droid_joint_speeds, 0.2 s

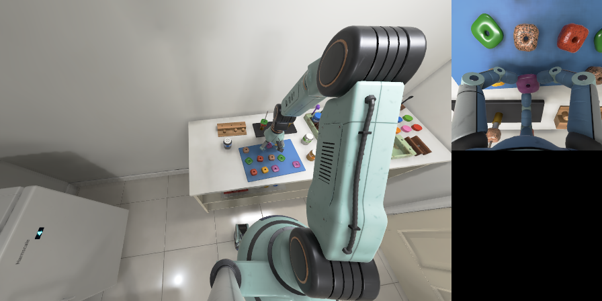R joints 2 40 111 1 24 -72, 459 -18 31, 1 1 -100, 37 93 1, 35, tips 0 -25 132, 23 13 132, -22 12 132. Torso joints 316. Base. Camera 35 211 731, 49 0 -87, 1 -100 0

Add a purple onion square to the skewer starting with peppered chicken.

[0.07, -0.17, -0.33, -0.01, 0.50, -0.06, 0.86, 0.000, 0.000, 0.000, 0.000, 0.000, 0.000, 0.000, 0.000, 0.000, 0.000, 0.000, 0.000, 0.00]
